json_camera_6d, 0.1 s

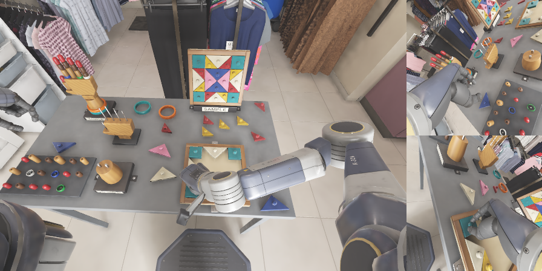R -36 175 588, 0 58 82, -66 -61 44, 3, tips 15 34 125, 16 58 126, 7 45 63, -10 43 56, -22 42 51. L -514 -37 510, 0 58 82, -60 65 -46, 14, tips 15 -27 124, 15 -68 125, 7 -44 74, -10 -40 66, -21 -39 59. Base. Head 2 55. Camera 618, 0 -57 -82
{"right": {"position": [-0.036, 0.175, 0.588], "rotation": [-0.752, 0.539, -0.379, -0.659, -0.614, 0.435], "gripper": 0.003, "thumb": [0.015, 0.034, 0.125], "index": [0.016, 0.058, 0.126], "middle": [0.007, 0.045, 0.063], "ring": [-0.010, 0.043, 0.056], "little": [-0.022, 0.042, 0.051]}, "left": {"position": [-0.514, -0.037, 0.510], "rotation": [0.798, 0.491, -0.351, -0.603, 0.652, -0.460], "gripper": 0.014, "thumb": [0.015, -0.027, 0.124], "index": [0.015, -0.068, 0.125], "middle": [0.007, -0.044, 0.074], "ring": [-0.010, -0.040, 0.066], "little": [-0.021, -0.039, 0.059]}, "base": [0.000, 0.000, 0.000], "head": [0.033, 0.957]}

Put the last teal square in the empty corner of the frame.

{"right": {"position": [-0.036, 0.176, 0.589], "rotation": [-0.752, 0.539, -0.379, -0.659, -0.613, 0.435], "gripper": 0.006, "thumb": [0.015, 0.031, 0.125], "index": [0.015, 0.061, 0.126], "middle": [0.007, 0.045, 0.063], "ring": [-0.010, 0.041, 0.056], "little": [-0.021, 0.041, 0.051]}, "left": {"position": [-0.514, -0.037, 0.510], "rotation": [0.798, 0.491, -0.351, -0.603, 0.652, -0.460], "gripper": 0.014, "thumb": [0.015, -0.026, 0.124], "index": [0.015, -0.068, 0.125], "middle": [0.007, -0.044, 0.074], "ring": [-0.010, -0.040, 0.066], "little": [-0.021, -0.039, 0.059]}, "base": [0.000, 0.000, 0.000], "head": [0.032, 0.957]}
